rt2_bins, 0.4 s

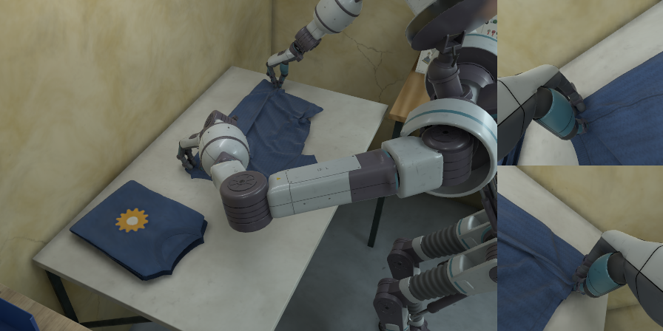R 801 -486 833, 0 0 -100, 100 6 0, 0, tips 19 49 154, 30 63 155, 7 63 154. L 849 113 823, 1 -1 -100, -100 -1 -1, 17, tips 21 -39 153, 30 -76 154, 6 -76 154. Base. Camera 84 1228 1989, 34 -67 -66, -90 -44 -1

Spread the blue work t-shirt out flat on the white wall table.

0 130 121 129 128 128 128 255 128 128 128 128 128 128 128 128 128 128 128 128 128 128 128 219 128 128 128 128 128 128 128 128 128 128 128 128
